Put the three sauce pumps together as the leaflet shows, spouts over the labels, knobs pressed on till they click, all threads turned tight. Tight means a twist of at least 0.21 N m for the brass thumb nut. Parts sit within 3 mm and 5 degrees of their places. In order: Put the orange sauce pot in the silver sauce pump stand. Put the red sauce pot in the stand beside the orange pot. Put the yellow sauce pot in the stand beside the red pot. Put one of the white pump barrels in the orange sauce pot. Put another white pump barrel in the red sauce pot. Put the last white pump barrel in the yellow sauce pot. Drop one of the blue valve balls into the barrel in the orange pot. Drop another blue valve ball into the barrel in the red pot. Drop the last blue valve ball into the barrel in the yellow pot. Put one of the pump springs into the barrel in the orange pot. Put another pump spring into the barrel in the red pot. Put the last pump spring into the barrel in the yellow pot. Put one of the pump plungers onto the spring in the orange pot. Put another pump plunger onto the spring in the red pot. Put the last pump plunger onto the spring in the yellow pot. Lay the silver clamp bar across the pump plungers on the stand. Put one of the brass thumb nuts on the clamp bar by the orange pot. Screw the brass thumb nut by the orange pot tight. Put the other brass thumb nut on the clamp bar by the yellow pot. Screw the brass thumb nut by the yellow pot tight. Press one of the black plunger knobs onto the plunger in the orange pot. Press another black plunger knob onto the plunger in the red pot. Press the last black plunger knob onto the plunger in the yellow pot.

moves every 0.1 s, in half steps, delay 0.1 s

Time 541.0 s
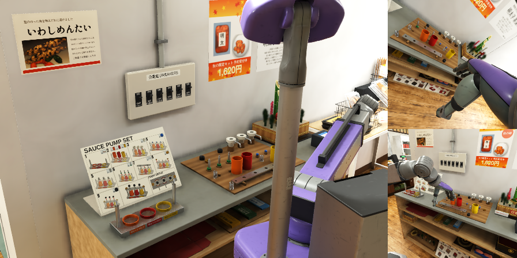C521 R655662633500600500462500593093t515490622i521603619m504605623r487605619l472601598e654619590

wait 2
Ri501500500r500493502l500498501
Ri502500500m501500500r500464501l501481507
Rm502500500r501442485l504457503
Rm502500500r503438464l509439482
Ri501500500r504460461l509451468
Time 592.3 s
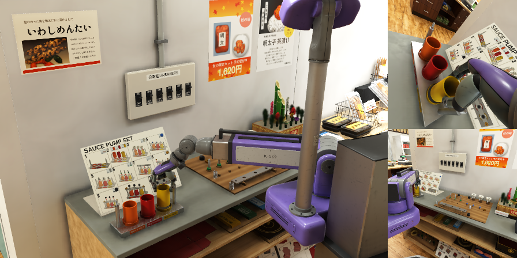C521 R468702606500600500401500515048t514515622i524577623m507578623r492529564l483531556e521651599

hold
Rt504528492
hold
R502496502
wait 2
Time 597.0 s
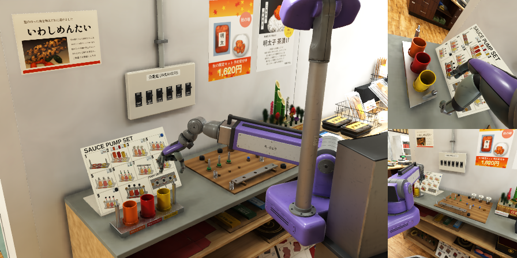C521 R478685621500600500401500517070t515505622i524590623m507590623r491532579l482532570e528638609

R560482602500504500500
R558490604500504500500
R558496604500504498500
R556500605
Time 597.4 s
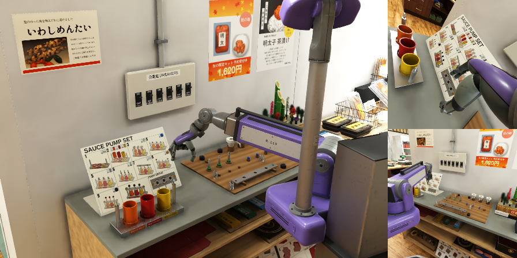C521 R490682641500600499402500519070t515505622i524590623m507590623r491532579l482532570e538635624

R556504605502502498500
R556506605502502500500
R556506603502504500500
R556506603
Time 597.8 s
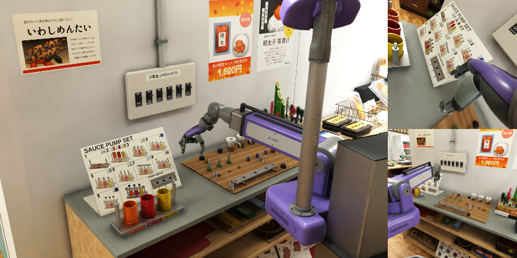C521 R500683662500600499402500521070t515505622i524590623m507590623r491532579l482532570e546635641

R558504604
R558504604500502500500
R560502606502504500500
R558502604
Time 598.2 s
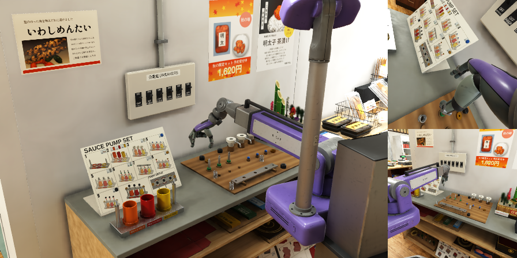C521 R510684680500600499402500522070t515505622i524590623m507590623r491532579l482532570e554636658

R558500602502504498500
R558500602
R560502602500504500500
R558506604
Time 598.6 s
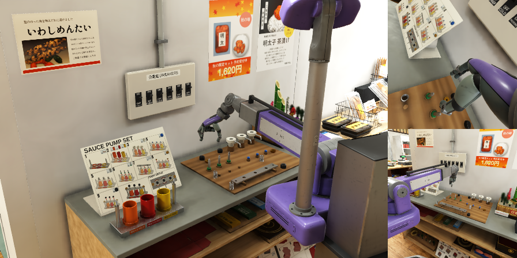C521 R522685703500600500403500524070t515505622i524590623m507590623r491532579l482532570e562637676

R558510602
R558512602502502500500
R558514600502504498500
R558514604
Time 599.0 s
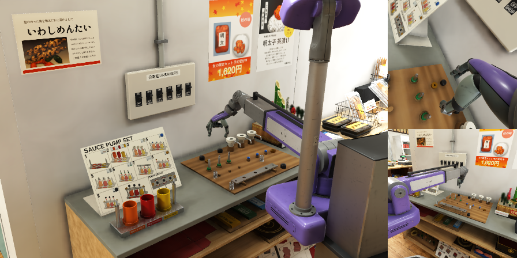C521 R533687723500600499403500526070t515505622i524590623m507590623r491532579l482532570e570638695

R556516601502504500500
R558518602
R558520600
R554520595500502500500
